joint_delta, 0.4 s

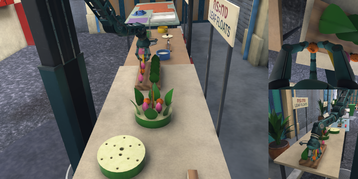R joints -83 28 51 14 -40 159, 127 511 75, 0 0 -100, 11 -99 0, 29, tips 0 -24 152, 19 11 152, -19 11 152. Torso joints 839. Base. Camera 690 -760 629, -40 77 -50, 90 42 -8

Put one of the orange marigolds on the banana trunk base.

R520461699480346539485t500504499i496498499m505497499 B500500500
